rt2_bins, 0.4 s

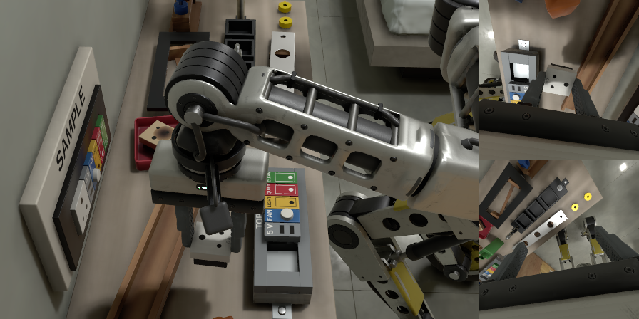R 396 77 265, 0 0 -100, 0 -100 0, 110. L 213 595 106, 0 1 -100, 93 36 1, 43. Base. Camera 0 932 627, 33 -62 -71, -88 -48 1

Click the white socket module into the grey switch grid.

0 128 128 128 128 128 128 0 84 90 126 130 128 143 178 128 128 128
